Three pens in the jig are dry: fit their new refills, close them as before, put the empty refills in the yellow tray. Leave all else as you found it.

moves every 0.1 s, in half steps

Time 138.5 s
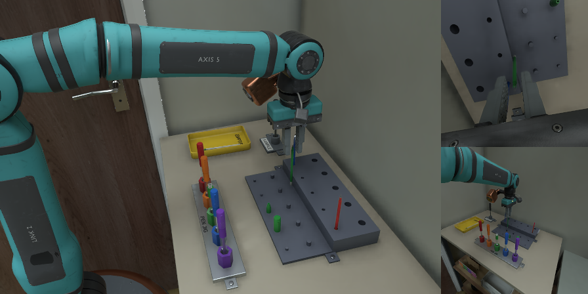C534 R534620421500600500402500480018

R497500500500500500488
hold
hold
hold
hold
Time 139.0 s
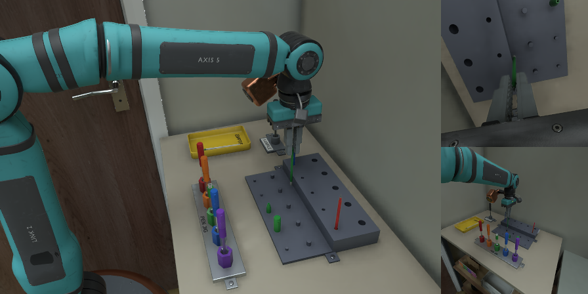C534 R533620421500600500402500480008

hold
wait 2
R499482498
R499462498
R499424498
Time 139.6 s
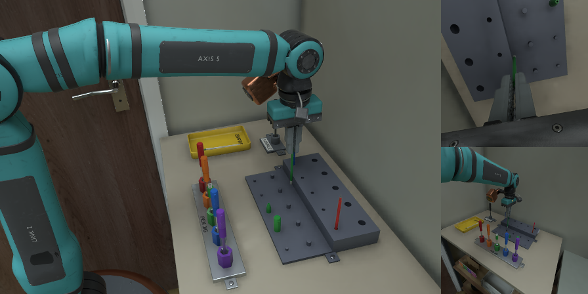C534 R533619421500600500402500480005

R497392500
R489366495
R479354488
R457358474
